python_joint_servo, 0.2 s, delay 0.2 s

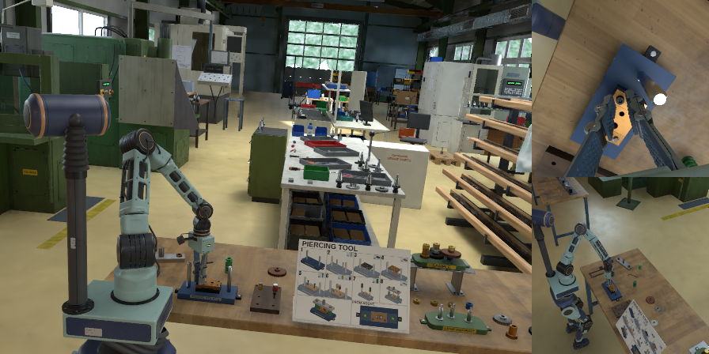R joints -25 32 -56 129 43 40 164, 363 -148 78, 0 0 -100, 72 69 -1, 19. Torso joints 398. Base. Camera -1326 -420 906, 97 3 -23, 5 -100 8
arm.servo_j([-0.430, 0.557, -0.983, 2.254, 0.742, 0.700, 2.862])
arm.gripper.move(0.019)
torso.move(0.398)
base.move(0.000, 0.000, 0.000)

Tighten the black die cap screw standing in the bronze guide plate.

arm.servo_j([-0.400, 0.525, -0.943, 2.255, 0.690, 0.681, 2.699])
